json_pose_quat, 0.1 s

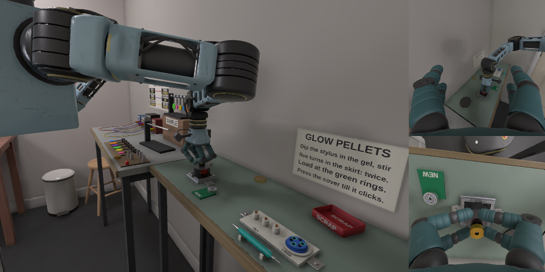R 448 -175 53, 0 0 -100, 16 99 0, 6, tips 19 -13 106, 19 9 103, -19 17 108, -19 -17 108. L 443 93 381, 25 -96 -13, -97 -25 -4, 112, tips 19 66 131, 19 -66 131, -19 -66 131, -19 66 131. Base. Camera -57 -646 316, 73 64 -22, 66 -75 2
{"right": {"position": [0.448, -0.175, 0.053], "rotation": [0.002, 0.083, 0.997, 0.002], "gripper": 0.006, "thumb": [0.019, -0.013, 0.106], "index": [0.019, 0.009, 0.103], "middle": [-0.019, 0.017, 0.108], "ring": [-0.019, -0.017, 0.108]}, "left": {"position": [0.443, 0.093, 0.381], "rotation": [0.394, 0.584, -0.470, 0.531], "gripper": 0.112, "thumb": [0.019, 0.066, 0.131], "index": [0.019, -0.066, 0.131], "middle": [-0.019, -0.066, 0.131], "ring": [-0.019, 0.066, 0.131]}, "base": [0.000, 0.000, 0.000]}

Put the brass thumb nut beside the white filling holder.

{"right": {"position": [0.447, -0.184, 0.053], "rotation": [0.001, -0.129, 0.992, 0.002], "gripper": 0.018, "thumb": [0.019, -0.017, 0.109], "index": [0.019, 0.017, 0.110], "middle": [-0.019, 0.017, 0.109], "ring": [-0.019, -0.016, 0.109]}}
